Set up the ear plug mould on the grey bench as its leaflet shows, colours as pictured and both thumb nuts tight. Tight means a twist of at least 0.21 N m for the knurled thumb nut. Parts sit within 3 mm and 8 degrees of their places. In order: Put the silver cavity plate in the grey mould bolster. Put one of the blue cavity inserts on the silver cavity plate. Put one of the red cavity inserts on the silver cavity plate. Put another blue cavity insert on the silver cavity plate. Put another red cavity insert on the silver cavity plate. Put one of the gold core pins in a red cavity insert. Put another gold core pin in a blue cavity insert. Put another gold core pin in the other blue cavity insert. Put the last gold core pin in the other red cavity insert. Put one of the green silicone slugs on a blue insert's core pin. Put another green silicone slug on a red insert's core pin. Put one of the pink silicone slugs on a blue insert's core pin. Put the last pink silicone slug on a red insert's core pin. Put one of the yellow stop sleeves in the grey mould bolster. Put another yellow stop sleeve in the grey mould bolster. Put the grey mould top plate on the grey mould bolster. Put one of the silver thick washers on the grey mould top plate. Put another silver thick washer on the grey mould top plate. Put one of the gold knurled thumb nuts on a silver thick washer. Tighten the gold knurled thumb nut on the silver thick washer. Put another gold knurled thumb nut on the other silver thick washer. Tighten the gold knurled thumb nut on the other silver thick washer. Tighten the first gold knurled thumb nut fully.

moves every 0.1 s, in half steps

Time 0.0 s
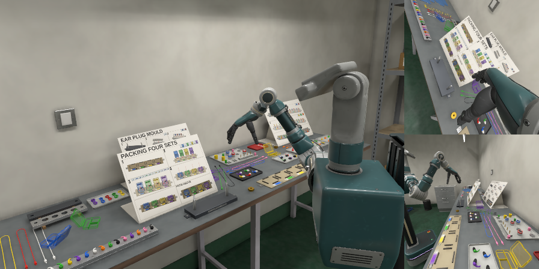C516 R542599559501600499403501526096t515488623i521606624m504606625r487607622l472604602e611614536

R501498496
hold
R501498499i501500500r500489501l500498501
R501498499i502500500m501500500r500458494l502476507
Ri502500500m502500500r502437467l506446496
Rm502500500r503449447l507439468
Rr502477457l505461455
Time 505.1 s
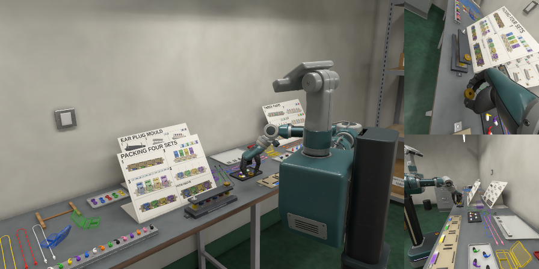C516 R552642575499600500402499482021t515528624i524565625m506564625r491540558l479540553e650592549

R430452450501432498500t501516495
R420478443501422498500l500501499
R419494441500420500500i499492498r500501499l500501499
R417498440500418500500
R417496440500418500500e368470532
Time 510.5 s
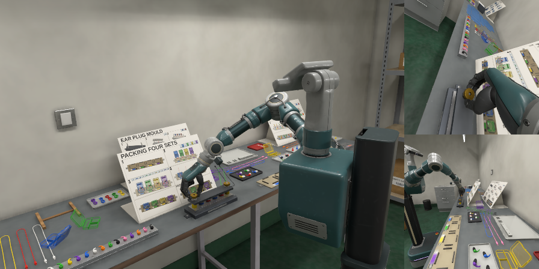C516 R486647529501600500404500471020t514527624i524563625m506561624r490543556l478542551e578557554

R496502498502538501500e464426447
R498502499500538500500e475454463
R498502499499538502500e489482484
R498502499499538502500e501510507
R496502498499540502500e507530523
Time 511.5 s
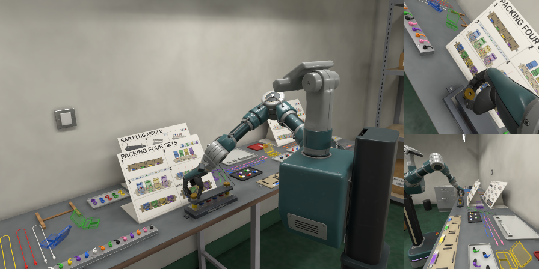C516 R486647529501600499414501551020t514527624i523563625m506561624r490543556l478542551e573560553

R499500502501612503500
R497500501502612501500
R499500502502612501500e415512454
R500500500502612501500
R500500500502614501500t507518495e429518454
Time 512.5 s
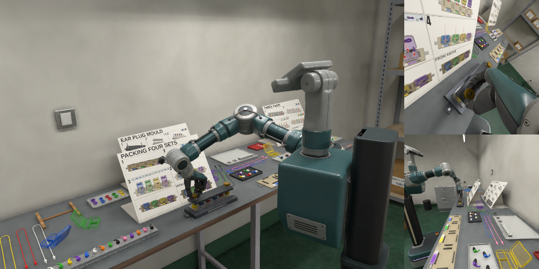C516 R487647528500600500559500581020t514527624i523564625m506562625r490543556l478542551e543568537

hold
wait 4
Rt503509498i499496499m500498499
Rt500501500i500499500m500499500
Rt500499500i500501500m500501500
Rt501499500i500502500m500502500
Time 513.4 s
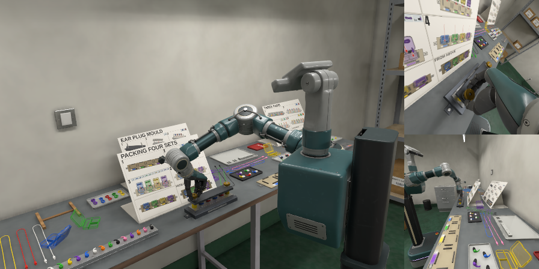C516 R487647529500600499560500580023t513525624i523564625m506563625r490543556l478542551e543568537

Rt501499500i500503500m500503500
Rt501498500i500503500m500503500
Rt502495500i500506500m500508500r500498504l500498502
Rt502495500l501497503
Rt502497500i500504500m500506500r500498507l501498505
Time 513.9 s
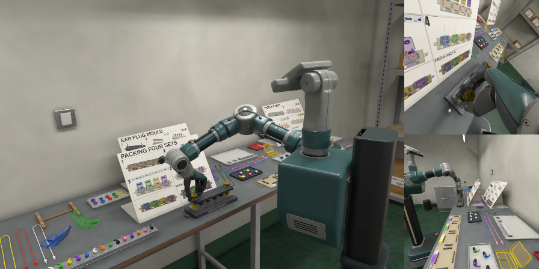C516 R487647529500600500560500580036t515519624i523571625m506571625r490541559l479539553e543568537

Rt501500500
hold
Rt500501500r500500502l500500502
R501498498500478500500t500501500r500500502e506486501
R501500498501436498500r500500502l500500502
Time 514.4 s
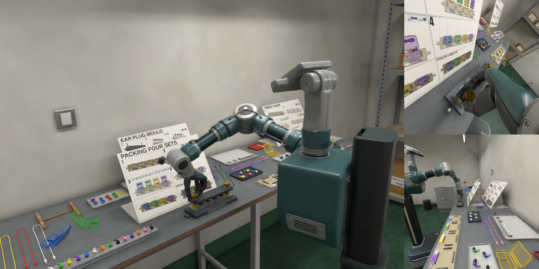C516 R486647529500600500552500586037t515520624i523572625m506573625r490540565l479539558e543568537

R501500498503404499500r500500502l500500502
R502500496503392499500e555472535
R499498497500390500500
R499498497501390498500e574482545
R499500497501390498500
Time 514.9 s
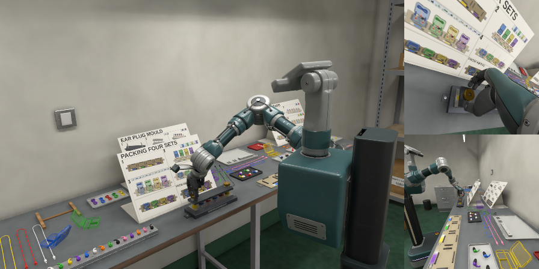C516 R486647529501600501460500592037t515521624i523572625m506573625r490540566l479539559e557561546

R500500496500390500500e587498546
R502500496500390500500
R502500496500390500500e581506535
R499500497500402500500
R498498499498420499500e540490509
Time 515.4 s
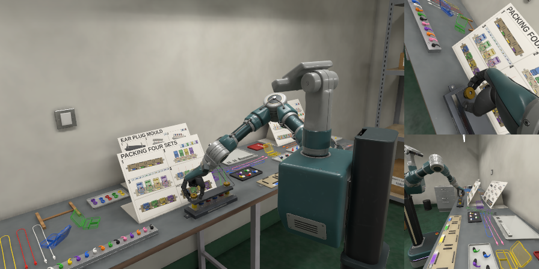C516 R487647529501600501403500524037t515521624i523572625m506573625r490540566l479539559e577561555

R499500497498432499500
R498498499498438499500
R498500499500442500500e517526516
R498498499499444502500
R501500498500444500500
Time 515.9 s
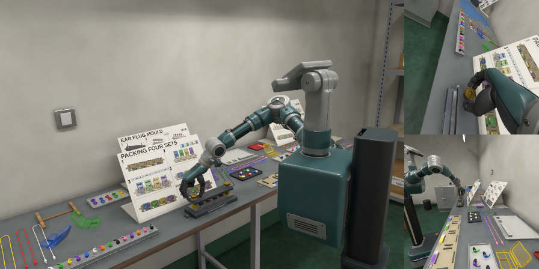C516 R486647529500600501404500473037t515521624i523572625m506573625r490540566l479539559e581564557

R502500496500440500500
R502500496500430500500
R502500496500420500500
R501500498501410498500
R500500496501400498500e434548486
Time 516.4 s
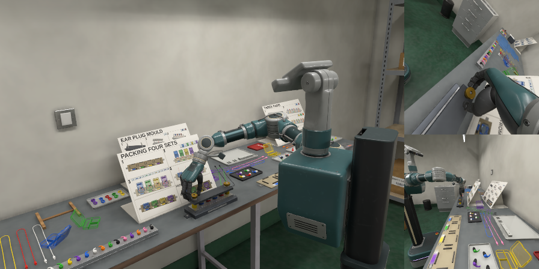C516 R486647529500600501441501419037t515521624i523572625m506573625r490540566l479539559e579582561

R500498496500392500500
R500498496500390500500e404524465
R501500498501390498500
R501500498503390497500e401506446
R501500498503388497500
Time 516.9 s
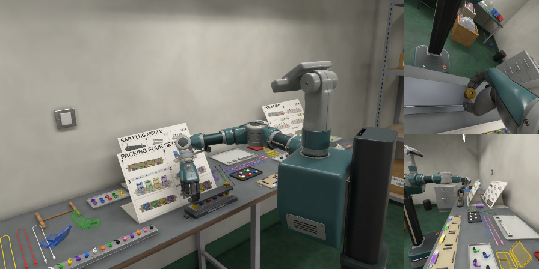C516 R486647529499600500532500405037t515521624i523572625m506573625r490540566l479539559e557588552

R501498498503388497500
R501498498503408497500e434494447
R501498498503450499500
R500498500504484500500
R502500501503498499500
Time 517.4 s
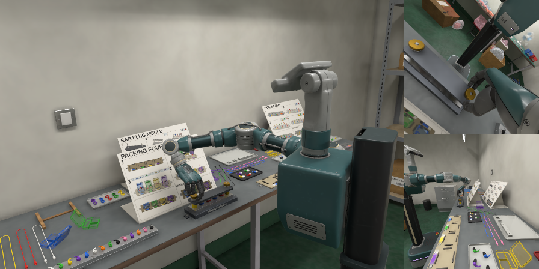C516 R486647529500600500575500434037t515521624i523572625m506573625r490540566l479539559e545587543

hold
hold
hold
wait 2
Rt500504500i500496500m500496500
hold
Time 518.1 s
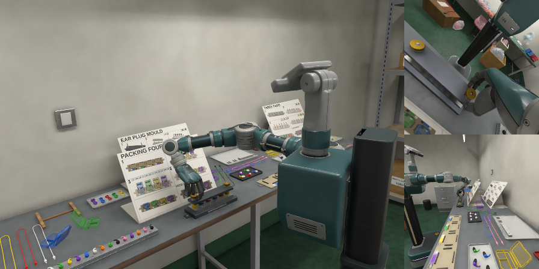C516 R486647529500600500575500434033t515522624i523570625m506571625r490540566l479539559e545587543

Rt500504500m500496500
Rt500503500i500496500m501496500
Rt499503500m501496500
Rt499503500i500496500m500496500
Rt500504500i500496500m500501500
Rt500502500i500499500m500499500
Rt501508498i500497499m500495498r500500498l500500499
Rt501511497i499496498m500493498r500500497l501500497
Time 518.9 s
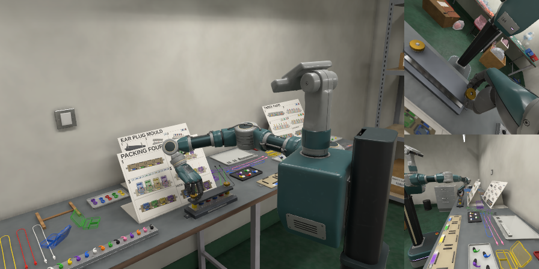C516 R486647529500600500575500434024t515527624i524566625m507567625r490541566l478539559e545587543

R500500496500522500500i499495498
R502500496501564503500t501511497i499494499m500493498r500500497l501501497
R502500496499596502500t501512497m499493498r500500497l501500498e564506550
R502500496499608502500t500511497l500500498
R500500496499610502500t501513497m499493498r500500497l500500498e588498554
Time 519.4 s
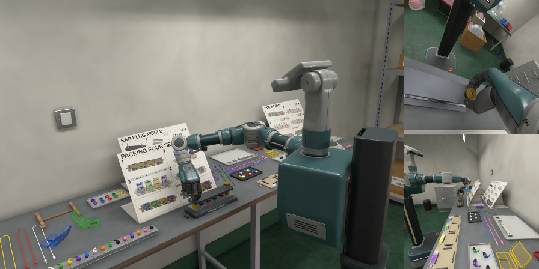C516 R487647529500600501528501404022t515528624i523565625m506566625r490540561l479539555e556588551

R500500496499612502500t501514496i499493498m500492497l500500498
R500500496499612502500t502516496i499492498m500491497r500500497l500501498e595484542
R500500496498612504500l500501498e589470532
R500500496498606504500t501514496i499493498m500493497r499501498
R499500497498596504500t502516495i499493498m500492497l500501499
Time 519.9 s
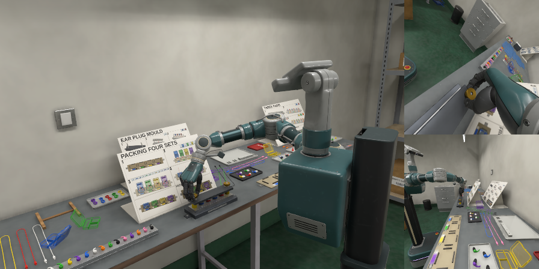C516 R487647529500600501437501422021t515528624i524564625m506565625r490541558l479541552e578582561

R499500497499586502500l500501499e534436497
R497498497499574502500r500501499e511416485
R499498497499564502500
R499500497499556502500t502514497i499494499m499493498r500501499e492436479
R499500497500554500500t501512497i499495498m499494498r500501499e491464485
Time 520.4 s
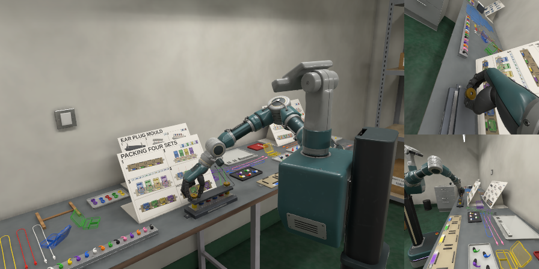C516 R487647528500600500404500473022t515528624i524564625m507565625r490542556l478542551e581564557

R499500497500558500500e496500498
R501500498500564500500t501511497e500534511
R500500500499568502500t502512497i499495499r500501500e497554516
R500500500501578503500t502514497i499494499m500493498e477546507
R500498500502594501500t502515496i499493498m500492497
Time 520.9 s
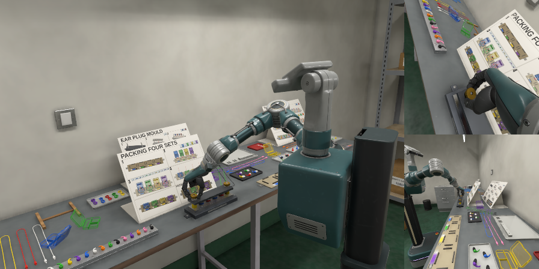C516 R487647528500600500404500529022t515528624i524565625m506566625r490543556l478542551e580570559

R498498499502606501500t502516496i498491498m500491497
R498500499499612502500e412500466
R501498498499612502500
R501498498500612500500e411504455
R501498498500610500500t501514496i499494498m500494497e415504450
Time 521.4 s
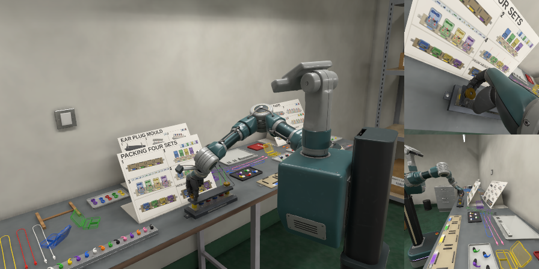C516 R486647528499600499468500595021t516528624i523564625m506565625r490543556l478542551e559571551

R503498499500610500500t500511497i499495498m500495498e422506449
R503498497500610500500e430508450
R503498497500610500500e438508451
R503498497500586500500t501513496i499494498
R502498496501546498500t501515496i499493498m500493497
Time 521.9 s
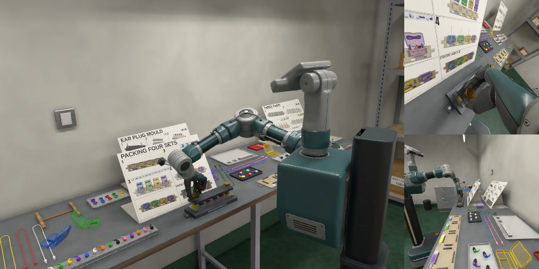C516 R486647528499600500555500583022t516528624i524565625m506565625r490543556l478542551e544573539

Rt501517495i499492498m500492497
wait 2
Rt500508498i499496499m499496499
Rt499500500i499500500m499500500
Rt500499500i500501500m500501500
Rt500499500i500502500m501502500
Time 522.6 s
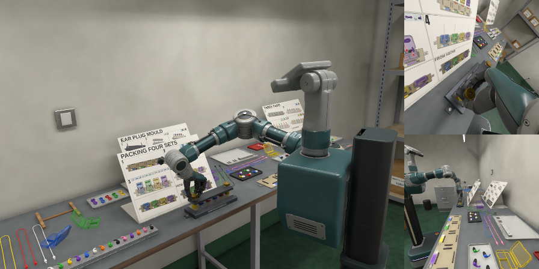C516 R486647528500600500561499579025t516526624i524566625m506566625r490543556l478542551e543573538

R502498496t500499500i500502500m501503500
Rt500498500i500503500m500503500
Rt500494500i500505500m500506500r500498503l500500502
Rt499495500i500505500r500497504l500499503
Rt499497500m499503500r500498507l501498506
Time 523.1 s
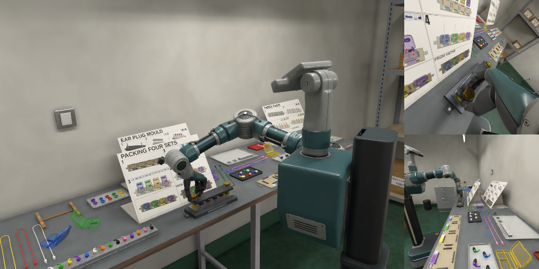C516 R487647528500600500560500580036t515520624i524572625m507573626r490541559l478541553e543573539

hold
Rr500500504l500500503
Rr500500502l500500502
R501500498500478500500r500500502l500500502
R501500498500436500500r500500502e526474516
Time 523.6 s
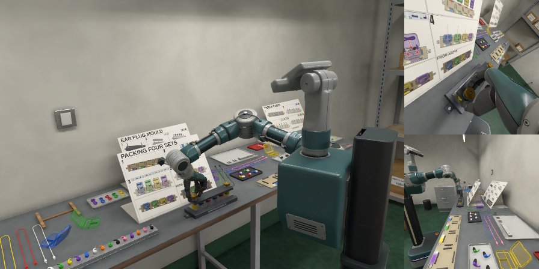C516 R486647528500600500552500586037t515520624i524572625m506573626r490540565l479540559e543573539

R501498498502404501500t500501500
R501498498502392501500
R501500498501390498500l500499501e565478541
R501500498501390498500
R502498496501390498500e582490547
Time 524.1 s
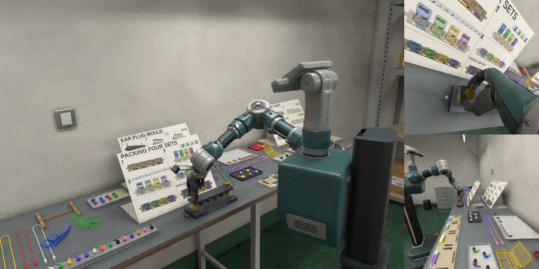C516 R486647528500600500461500592036t515521624i524572625m506573626r490540566l478539560e558566548

R502500496500390500500
R501500498500390500500e591504542
R501500498500390500500
R499498497500398500500e570502524
R499498497500414500500e545490511
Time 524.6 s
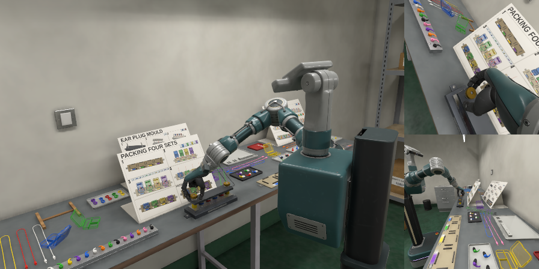C516 R487648528501600501403500523036t515521624i524572625m506573626r490540566l478539560e578566557

R498498499500428500500
R498498499498434499500e516494503
R500498500498438499500e515522511
R500498500499440502500e518552519
R501500498499440502500
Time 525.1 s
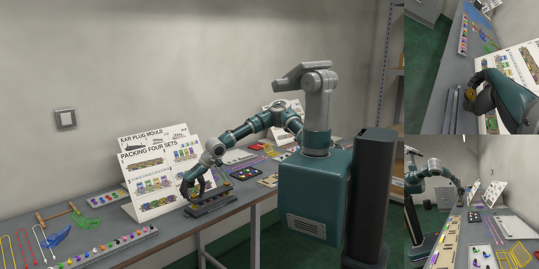C516 R486647528500600500405500468036t515521624i524572625m506573626r490540566l478539560e583569559

R501500498500434500500
R500500496501426498500
R502500496501420498500
R502500496500408500500e449552493
R501498498500396500500
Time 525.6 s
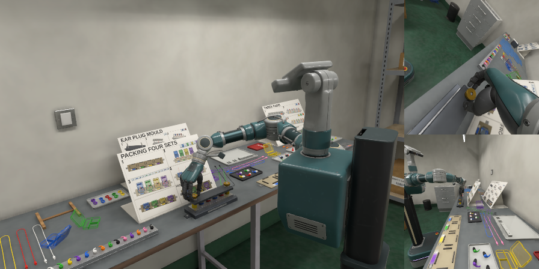C516 R487647528500600500448500415036t515521624i524572625m506573626r490540566l478539560e578584561

R499498497500390500500e412528471
R499500497503390499500
R500500496503388499500
R502500496503388499500e402504444
R501498498503388497500
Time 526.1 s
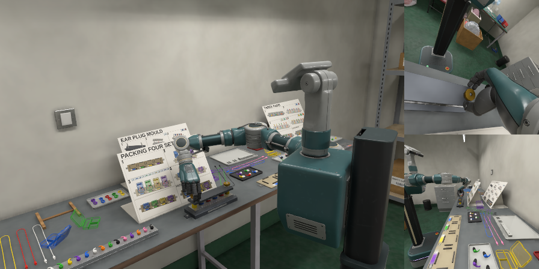C516 R487647528499600499540500409036t515521624i524572625m506573626r490540566l478539560e556589551

R500498500503392497500
R499498497503424497500e446492454
hold
R502498501504492500500
hold
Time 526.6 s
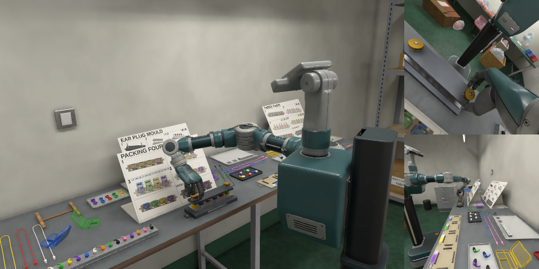C516 R487647528500600500576500434036t515521624i524572625m506573626r490540566l478539560e545588543

hold
Rt500505500i500495500m500495500
hold
Rt500505500i500495500m500495500
Rt500499500i500495500m500494500
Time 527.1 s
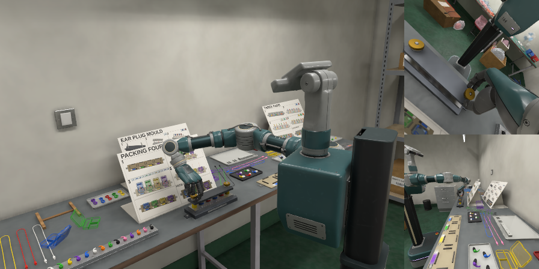C516 R486647528500600500576500434027t515525625i524567625m506568626r490540566l478539560e545588543

Rt500499500i500495500m500495500
Ri500494500m500494500
Ri500494500m500494500
Rt500503499i500498499m500498499
Rt501510498i499496498m500496498r500500498l501501498
Rt501517496i498493497m500494496r500500497
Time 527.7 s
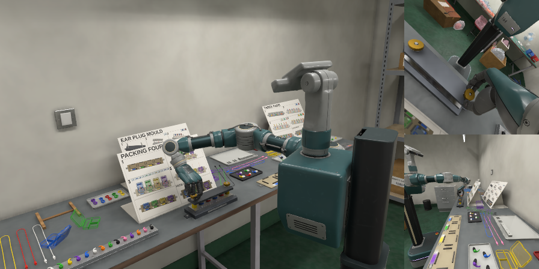C516 R487647528500600500576500434023t515524624i524563625m506563626r490540566l479539560e545588543

R501500498500516500500t502518495i498491497m500492496l501500497
R501500498500556500500i498490497m500491496r500500497l501500497
R501500498499592502500t502517496r500500497
R503498499499608502500r500500497l500500498
R503500499499610502500r500500497l500500498
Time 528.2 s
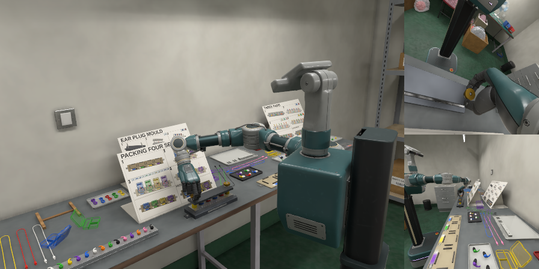C516 R486647528500600501532501405021t514526624i524562625m506562625r490540561l479539555e555590551

R501500498499612502500
R501500498499612502500r500501497l500501498
R502500496499612502500
R503500497499608502500e584440523
R503500497499600502500r499501498l500501498
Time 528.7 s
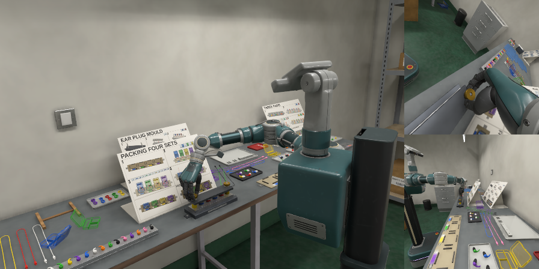C516 R486647528500600501441501419021t513526624i523562625m506563625r490541558l479540553e578586561

R502500496501592503500e541418501
R502502496499580502500e521422492
R503500497499568502500t505517496m499490496r500502499l500501499
R503502497500562500500e497446486
R503502497502560501500e498484495
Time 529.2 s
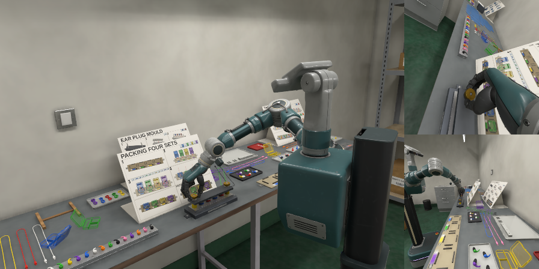C516 R486647528500600500403500474021t514526624i524562625m506563625r490543556l478542551e582567559

R504502495502564501500e500518504
R503502497502570501500e497548512
R502502496500576500500e486558511
R502502496500590500500
R502500496502602501500
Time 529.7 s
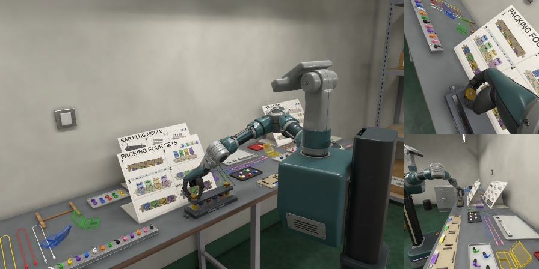C516 R486647528500600499407500536021t515527624i524563625m506563626r490543555l478542550e579576560

R502500496502610501500
R502500496502612501500e409504465
R502500496502612501500e403496453
R502500496502612501500e407496449
R502500496500612500500t502516495i499490497
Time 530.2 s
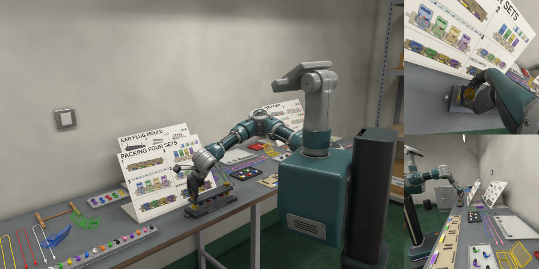C516 R486647529499600500477500597021t516527624i524563625m506563625r490543555l478542550e558576551

R501500494501610498500e422494444
R500500496501610498500e427476438
R500498496501604498500
R500498496500568500500
R500500496500528500500
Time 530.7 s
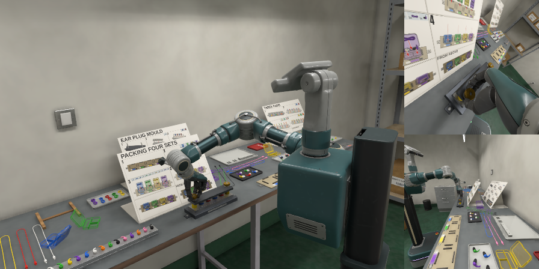C516 R486648529500600500558500581021t515527624i524563625m506563625r490543555l478542550e544575540

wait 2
Rt501512497i498493498m500493497
Rt500504499i499498499m500497499
R500498496t500499500i500501500m500501500
Rt500499500m500501500
Rt500498500i500501500m500501500
Rt500497500i500502500m500502500
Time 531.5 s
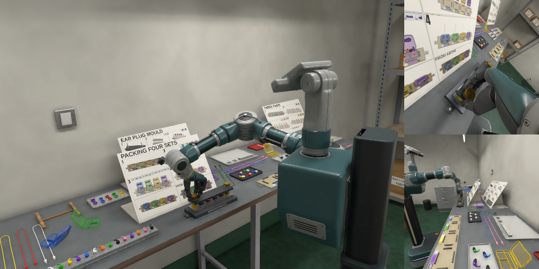C516 R486648528500600500560500580026t515525624i524566626m506566626r490543555l478542550e543576539

Rt500494500i500507499m500507499r500499501l500499501
Rt500496500i500509499m500509499r500499502l501497503
Ri499506500m500506500r500498506l500499504
Ri499502500m500502500r500499504l501498504
Rr500499506l501499505
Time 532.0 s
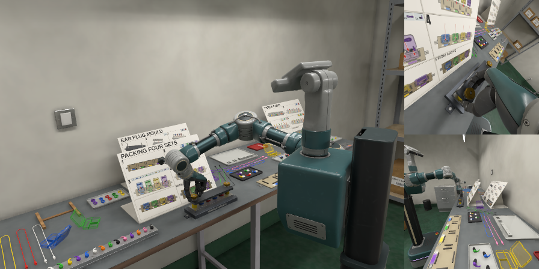C516 R486648528500600500560500580038t515520624i524574625m506574625r490541561l478539555e543576539

Rt500501500i500499500r500499505
R501500498500494500500l500500503
R501500498500458500500e514482508
R501500498501418498500r500500501l500500501
R503498497503394499500
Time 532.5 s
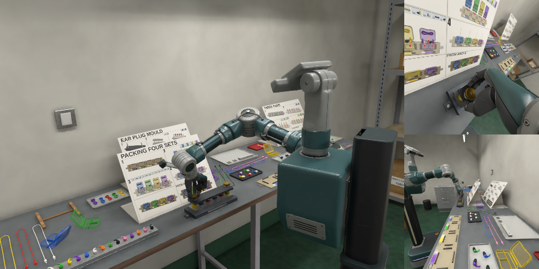C516 R486648528500600500527500596037t515521624i524573625m506574625r490540565l479539559e546572542

R502498496503390499500e561474540
R501500498501390498500l500500501
R499500497501390498500e580484546
R501500498500390500500
R502498496500390500500e594502545
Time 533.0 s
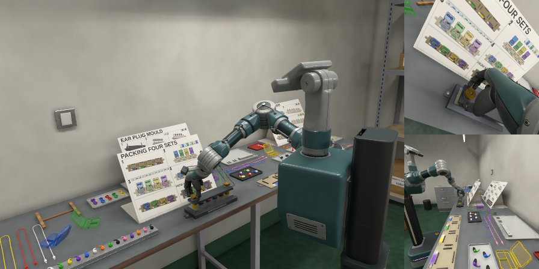C516 R487648528500600501435500576037t515521624i524573625m506574625r490540566l478539560e564568552

R501500498500390500500e589504537
R499500497500394500500
R499500497500406500500e557502518
R499498497500420500500e534488506
R501498498498430499500
